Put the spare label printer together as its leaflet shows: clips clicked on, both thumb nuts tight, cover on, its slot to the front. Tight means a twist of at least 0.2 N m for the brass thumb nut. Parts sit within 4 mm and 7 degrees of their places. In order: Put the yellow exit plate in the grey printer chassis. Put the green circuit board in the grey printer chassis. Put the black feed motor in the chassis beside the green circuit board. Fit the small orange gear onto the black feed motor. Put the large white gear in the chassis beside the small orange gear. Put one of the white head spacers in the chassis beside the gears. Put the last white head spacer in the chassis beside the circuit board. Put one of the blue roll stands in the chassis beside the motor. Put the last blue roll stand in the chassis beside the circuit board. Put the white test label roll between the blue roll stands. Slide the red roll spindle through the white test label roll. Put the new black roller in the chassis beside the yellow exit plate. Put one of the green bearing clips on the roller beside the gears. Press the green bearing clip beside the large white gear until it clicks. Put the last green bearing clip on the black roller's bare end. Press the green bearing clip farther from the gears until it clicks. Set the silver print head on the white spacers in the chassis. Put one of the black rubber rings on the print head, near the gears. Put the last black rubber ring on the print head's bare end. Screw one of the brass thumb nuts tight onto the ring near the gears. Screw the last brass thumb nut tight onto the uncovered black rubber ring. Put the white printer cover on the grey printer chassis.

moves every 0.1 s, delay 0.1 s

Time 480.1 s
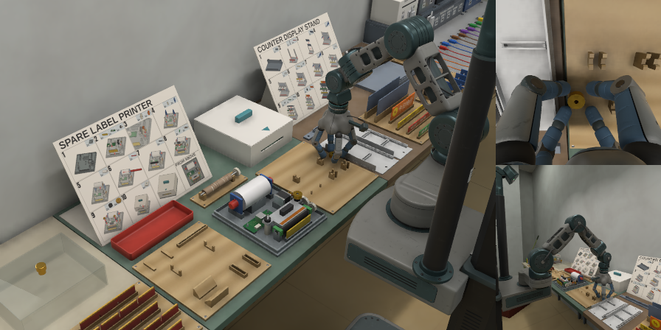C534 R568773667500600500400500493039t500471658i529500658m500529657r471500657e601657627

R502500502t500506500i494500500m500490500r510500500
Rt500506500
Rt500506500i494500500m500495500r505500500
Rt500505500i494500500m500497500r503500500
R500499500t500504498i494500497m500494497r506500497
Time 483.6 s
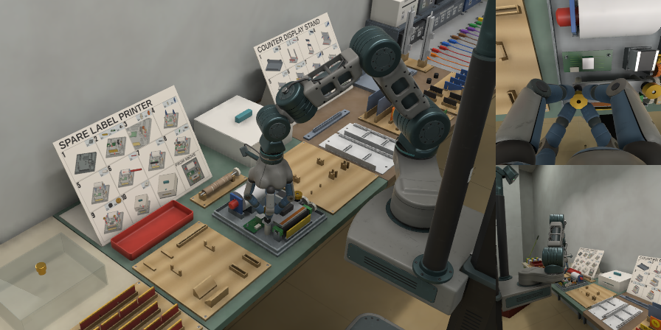C534 R514755574500600500600500499021t500479657i521500657m500519657r481500657e572649589

R499501500501500500500i489501495m499488494r511501494
R499503500i489501495m499488494r511501494
R500504500i489502495m499488494r511501494
R501505500i489502495m499488494r511501495
R500505500i489502495m499488494r511502495
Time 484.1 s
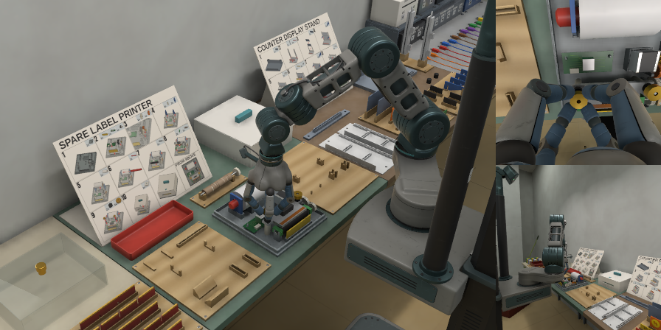C534 R513756574500600501600500499021t500479657i521500657m500519657r481500656e571650589

R500506500i490502495m499488494r511502495
R500498500t500508496i488502494m499486493r513502494
Ri487502494m499486493r513502493
Ri488502494m499486493r513502493
Rt500507497i488502495m499486493r513502494
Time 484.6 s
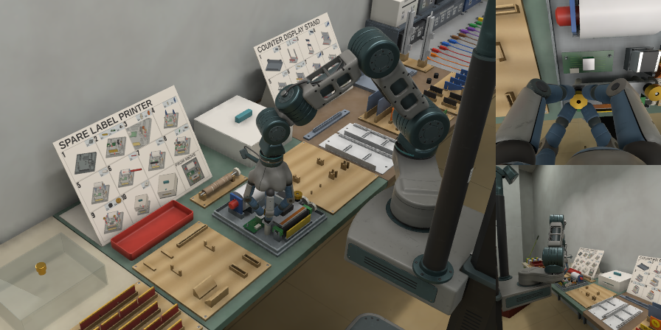C534 R513756574500600501600500498021t500479657i521500657m500519657r481500656e571650589

Ri488502495m499486493r513502494
Ri488502495m499486493r513502494
Ri488502494m499486493r513502494
R500498500i488502494m499486493r513502494
R500496500i488502494m499486493r513502494
R500496500i488502495m499486493r513502494
R500497500i488502495m499486493r513502494
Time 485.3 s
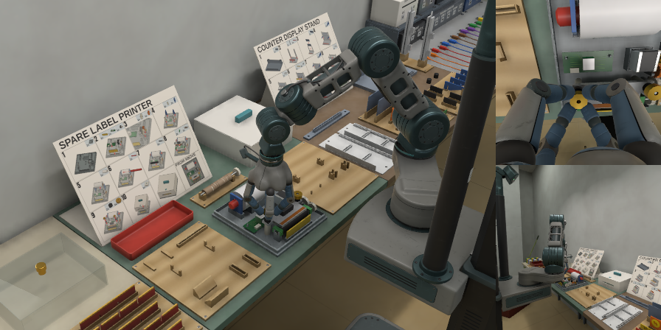C534 R513756574500600501600500499021t500479657i521500657m500519657r481500656e571649589

R500498500i488502495m499486493r513502494
Ri488502494m498486493r513502494
Ri488502494m498486493r513502494
Ri488502494m498486493r513502493
Ri488502494m498486493r513502493
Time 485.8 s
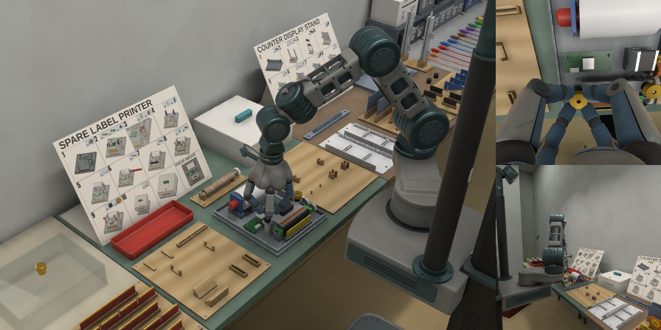C534 R513755574500600501600500498021t500479657i521500657m500519657r481500657e571649589

R500500500500501500500i488502495m498486493r513502494
R500501500i488502495m498486493r513502494
R500503500i488502495m498486493r513502494
R500505500i488502494m498486492r513502493
R500505500i488502494m498486493r513502494
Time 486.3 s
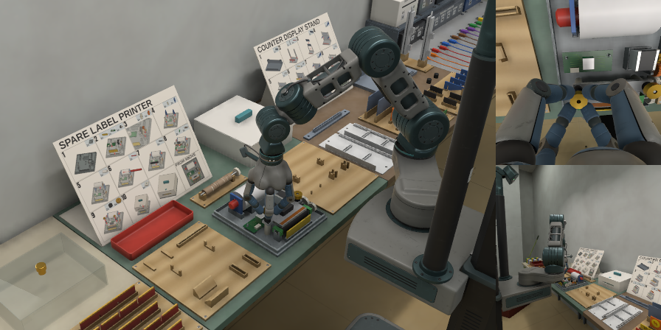C534 R513755574500600501600500498021t500479657i521500657m500519657r481500656e571649589

R500505500i488502494m498486493r513502494
R500505500i488502494m498486493r513502493
R500505500i488502494m498486493r513502493
R500505500i488502494m498486493r513502493
R500505501i488502495m498486493r513502494
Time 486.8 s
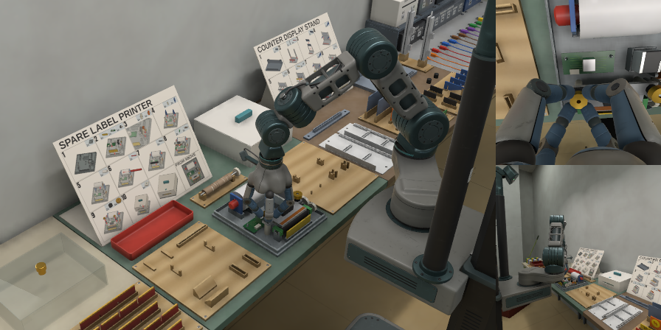C534 R513758574500600501600500498021t500479657i521500657m500519656r481500656e570650589

R500499500t500508497i486502494m498484492r515502493
R500499500i486502494m498484492r515502493
Rt500508496i486502493m498484492r515502493
Ri486502493m498484492r515502493
Ri486502493m498484492r515502492
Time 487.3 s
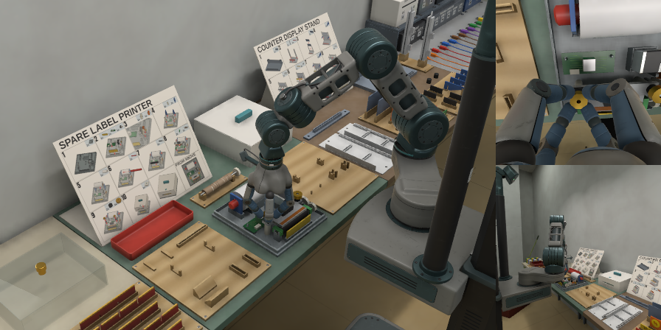C534 R513758574500600501600500498021t500479657i521500657m500519656r482500656e570650589

Ri486502493m498484491r515502492
R500500501500510500500t500513494i479502489m498478488r521502488
R500500501500532500500t500517491i474502484m498473483r526502484
R500500501500549500500i473502484m498473483r526502483
R500500501500555500500t500518490i471502482m498470480r529502481
R501500500500556500500i472502483m498470481r529502482e503504499
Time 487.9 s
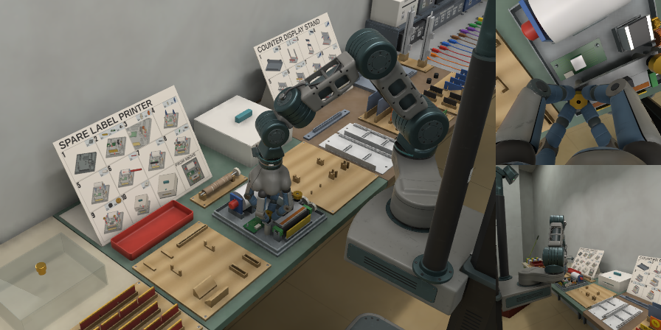C534 R513758574500600500587500450019t500480656i520500656m500518656r482500656e569650589

R501500500500557500500i472502483m498470481r529502482
R501500500500557500500i472502483m498470481r529502482
R501500500500556500500i472502483m498470481r529502481
R501500500500556500500i472502483m498470481r529502481e503503499
R502500500500556500500i472502483m498470481r529502481
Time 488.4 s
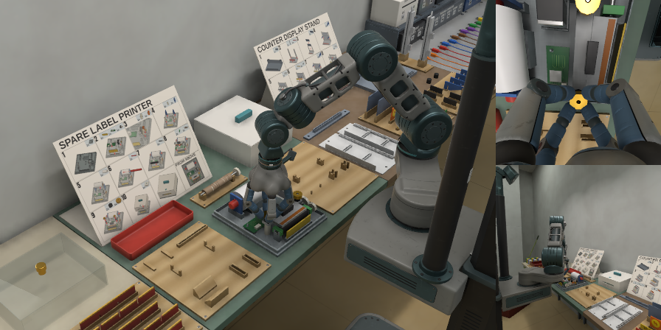C534 R513758574500600500501500400019t500480656i520500656m500518656r482500656e570652589

R502500500500556500500i472502483m498470481r529502481
R502500500500556500500i472502483m498470481r529502481
R502500499500556500500i472502483m498470481r529502481e503504498
R502500499500556500500i472502483m498470481r529502481
R502500499499556500500i472502483m498470481r529502481
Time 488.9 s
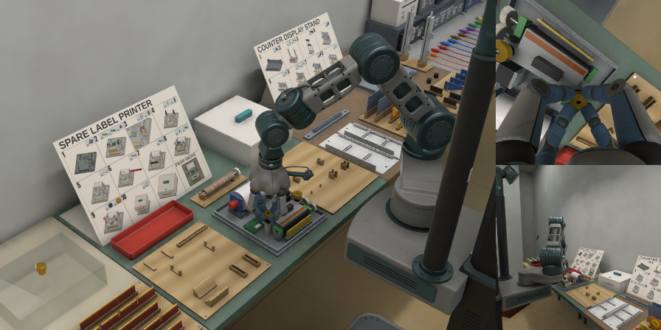C534 R513758574500600501415500448019t500480656i520500656m500518656r482500656e572653588

R501500499499556500500i472502483m498470480r529502481
R501500499500556500500i472502483m498470480r529502481
R501500498500556500500i472502483m498470480r529502481
R501500498499556500500t500517491i472502483m498470480r529502481
R501500498499556500500i472502483m498470480r530502481
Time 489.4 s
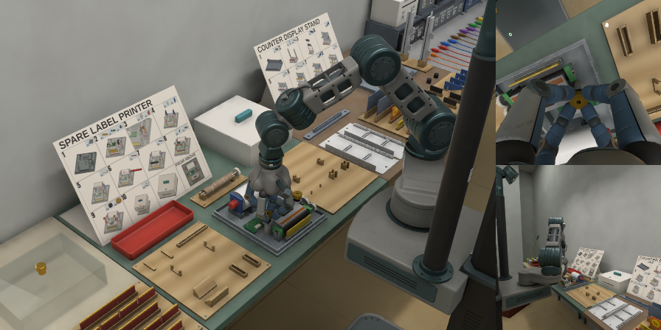C534 R513759575500600501411500546019t500480656i520500656m500518656r482500656e572654588

R501500498500556500500i472503483m498470480r530502481
R500500498500555500500i472503483m498470480r530502481
R500500498500555500500i472503483m498470480r529502481
R500500499500556501500i472503483m498470480r530502480
R500500499500556501500i472503483m498470480r530503480e499497501
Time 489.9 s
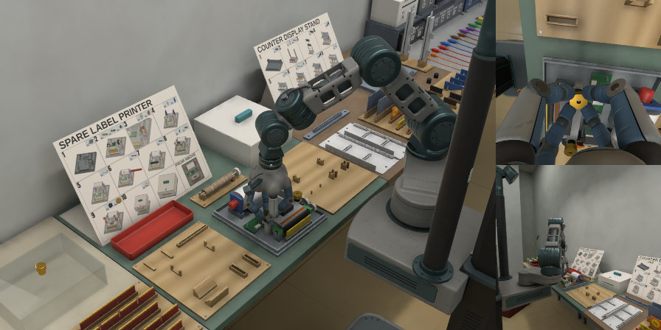C534 R513759574501600501494499600019t500480656i520500656m500518656r482500656e572655588

R500500499500556501500i472503483m498470480r530503480
R499500499500556500500i472503483m498470480r529503481
R499499499500557500500i472503483m498469480r530503481
R499500500500546500500i472503483m498469480r530503481
R500500500500524501500i472503483m498469480r530503481
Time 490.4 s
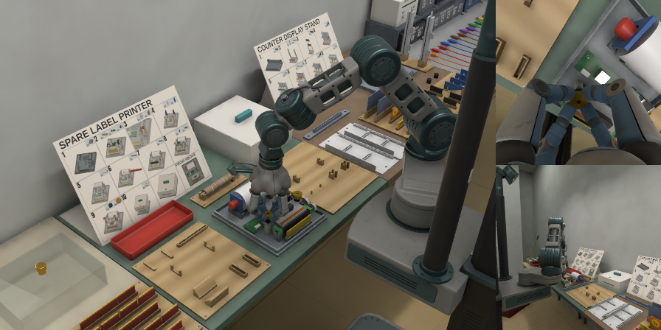C534 R513759574501600501582499558019t500480656i520500656m500518656r482500656e572654588

R500499500500507501500i472503483m498469480r530503481
Ri472503483m498469480r530503481
Ri472503483m498469480r530503481
Rt500509496i484502492m498482491r517502491
R500500500500499500500t500501499i498500499m500498499r502500499
R500500500500487500500t500498500i502500500m500502500r498500500
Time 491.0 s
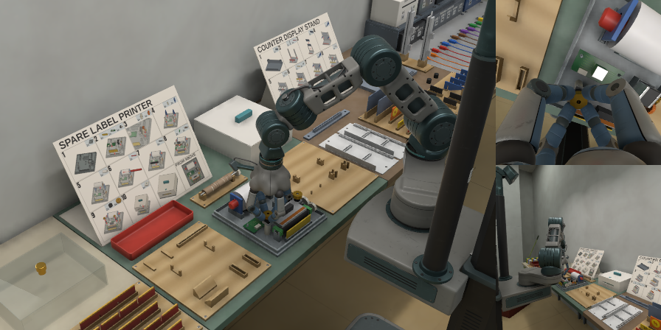C534 R513759574500600501588500547020t500480656i521500657m500519656r482500656e572654588

R500500500500464500500t500497500i503500500m500503500r497500500
R500500500500446500500
R500500500500440500500
R499500500500439499500m500500499e498500500
R500500500500439499500t500501500
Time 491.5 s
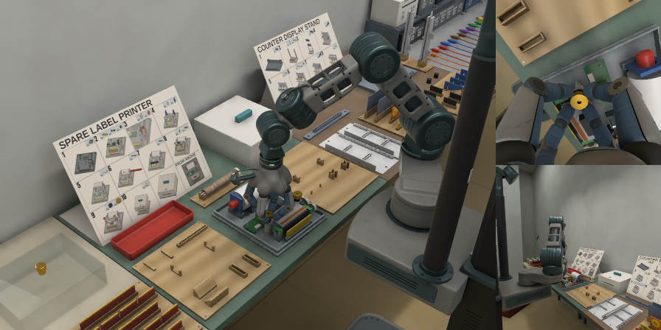C534 R513758574500600500529500596027t500476656i524500657m500522657r479500656e572653588

R501500500500439500500
R500500500500439500500
R500500500500439500500
R500500500500439500500
R499500500500439500500m500499500e499501500
